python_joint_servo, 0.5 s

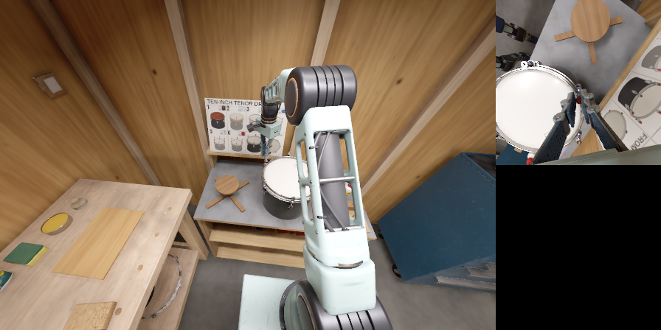R joints -13 42 -1 76 1 62 57, 608 124 276, 0 0 -100, 71 71 0, 13. Torso joints 430. Base. Camera 1 144 808, 70 7 -71, 11 -99 0
arm.servo_j([-0.227, 0.731, -0.024, 1.327, 0.017, 1.086, 0.988])
arm.gripper.move(0.013)
torso.move(0.430)
base.move(0.000, 0.000, 0.000)

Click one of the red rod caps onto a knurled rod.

arm.servo_j([-0.225, 0.745, -0.024, 1.339, 0.019, 1.058, 0.984])
arm.gripper.move(0.007)
